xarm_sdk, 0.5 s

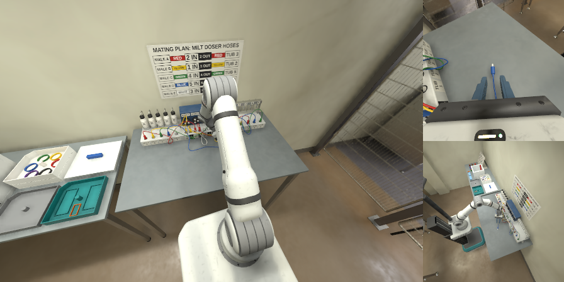R 557 -161 90, -36 -58 -73, -83 55 -3, 28. Base. Head -17 47. Camera 0 127 747, 65 -20 -73, -29 -96 0
arm.set_servo_cartesian([556.6, -160.7, 89.5, -177.4, -42.7, -125.4])
arm.set_gripper_position(219)
base.move(0.0, 0.0, 0.0)
head.move(-17.1, 47.0)

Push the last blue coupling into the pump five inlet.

arm.set_servo_cartesian([553.0, -177.1, 57.8, -178.8, -44.8, -125.9])
head.move(-17.1, 46.8)
